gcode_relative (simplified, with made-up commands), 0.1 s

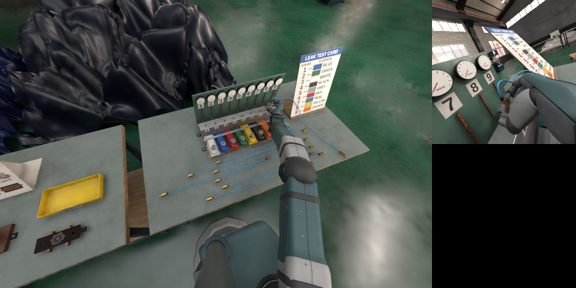R 501 758 913, -8 93 -35, 98 13 12, 2, tips 19 36 106, 18 60 106, 6 45 61. Base. Head 70 60. Camera -38 236 1565, 17 47 -87, 94 -34 0

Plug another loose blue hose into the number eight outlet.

G91 G1 X-0.1 Y-0.4 Z-3.7 A0.1 B-0.3 C0.0 S0.0
